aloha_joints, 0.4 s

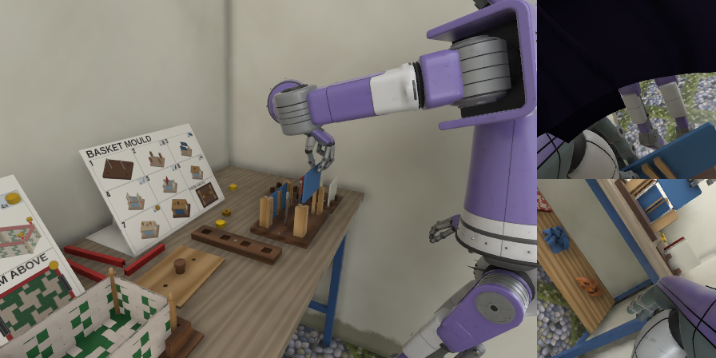R joints -54 19 -4 118 7 -1 -28, 96 -201 769, 31 -18 -93, 80 58 15, 96, tips 15 -12 123, 21 106 124, 4 106 125, -13 107 122. L joints 83 31 -76 79 108 -102 -101, 409 116 995, -2 5 -100, 88 48 1, 2, tips 15 -37 124, 24 -53 125, 6 -54 125, -10 -43 56. Torso joints 515. Base. Camera -193 823 1303, 71 -61 -36, -64 -77 4
[1.449, 0.543, -1.327, 1.383, 1.879, -1.775, -1.759, 0.02, 0.015, -0.037, 0.124, 0.024, -0.053, 0.125, 0.006, -0.054, 0.125, -0.010, -0.043, 0.056, -0.941, 0.323, -0.065, 2.065, 0.124, -0.015, -0.484, 1.00, 0.015, -0.012, 0.123, 0.021, 0.106, 0.124, 0.004, 0.106, 0.125, -0.013, 0.107, 0.122, 0.515, 0.000, 0.000, 0.000]

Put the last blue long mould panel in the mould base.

[1.431, 0.539, -1.332, 1.371, 1.862, -1.763, -1.776, 0.00, 0.016, -0.048, 0.120, 0.022, -0.047, 0.123, 0.006, -0.050, 0.123, -0.010, -0.043, 0.056, -0.941, 0.323, -0.065, 2.065, 0.124, -0.015, -0.484, 1.00, 0.015, -0.012, 0.123, 0.021, 0.106, 0.124, 0.004, 0.106, 0.125, -0.013, 0.107, 0.122, 0.515, 0.000, 0.000, 0.000]
